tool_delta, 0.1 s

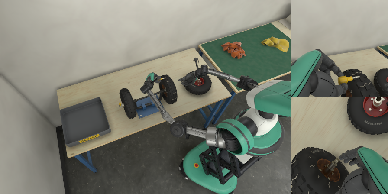R 259 1193 928, -87 46 -14, 35 80 49, 96, tips 15 -8 124, 21 102 125, 4 102 125, -12 103 122, -28 101 104. L 75 1103 877, 60 73 32, 34 14 -93, 5, tips 15 -32 124, 16 -59 126, 6 -45 63, -10 -43 55, -22 -42 50. Base. Camera 1462, -2 84 55, 100 2 0

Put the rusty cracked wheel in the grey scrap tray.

R501498508500501500499t500500500m500500500r500501500l500501500 L501500500500500500495t502488497i502513496m500500500r500500500l501500500 B500500500
